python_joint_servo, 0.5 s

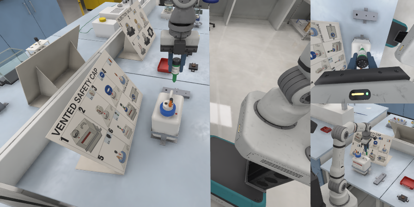R joints -21 9 108 0 64 -93, 478 157 279, 0 -1 -100, -91 -41 1, 28. Torso joints 455. Base. Camera 344 571 582, 30 -58 -76, -89 -46 0
arm.servo_j([-0.361, 0.156, 1.881, -0.005, 1.110, -1.631])
arm.gripper.move(0.028)
torso.move(0.455)
base.move(0.000, 0.000, 0.000)

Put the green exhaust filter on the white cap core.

arm.servo_j([-0.512, 0.142, 1.825, 0.000, 1.181, -2.431])
arm.gripper.move(0.000)
